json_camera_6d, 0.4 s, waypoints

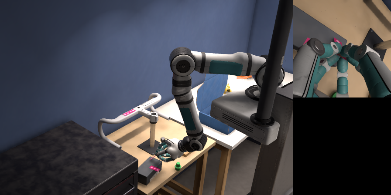R 65 281 1861, -68 32 66, 66 -11 74, 14, tips 0 -15 146, 7 -2 146, 9 13 146, -8 12 146, -12 -4 146. Base. Camera 1251, 4 -88 -47
{"arm": {"position": [0.065, 0.281, 1.861], "rotation": [-0.306, -0.942, 0.137, 0.662, -0.107, 0.742], "gripper": 0.014, "thumb": [0.000, -0.015, 0.146], "index": [0.007, -0.002, 0.146], "middle": [0.009, 0.013, 0.146], "ring": [-0.008, 0.012, 0.146], "little": [-0.012, -0.004, 0.146]}, "base": [0.000, 0.000, 0.000]}

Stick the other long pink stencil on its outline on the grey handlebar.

{"arm": {"position": [0.032, 0.180, 1.871], "rotation": [-0.689, -0.723, 0.052, 0.504, -0.427, 0.751], "gripper": 0.013, "thumb": [0.000, -0.014, 0.146], "index": [0.006, -0.002, 0.146], "middle": [0.008, 0.012, 0.146], "ring": [-0.008, 0.011, 0.145], "little": [-0.012, -0.004, 0.145]}, "base": [0.000, 0.000, 0.000]}
